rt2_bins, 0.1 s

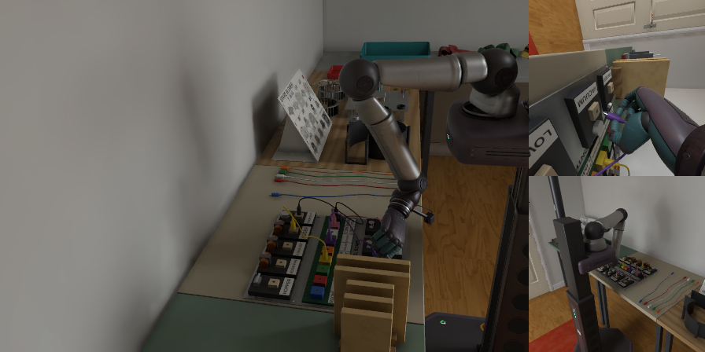R 328 243 62, 66 29 -69, -31 95 11, 2, tips 19 33 107, 18 56 109, 6 44 65, -10 43 57, -22 41 52. Base. Camera 279 1360 885, 25 -85 -46, -97 -25 -6

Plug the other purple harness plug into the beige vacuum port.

0 127 126 126 128 128 128 255 128 128 128 128 128 128 128 128 128 128 128 128 128 128 128 128 128 128
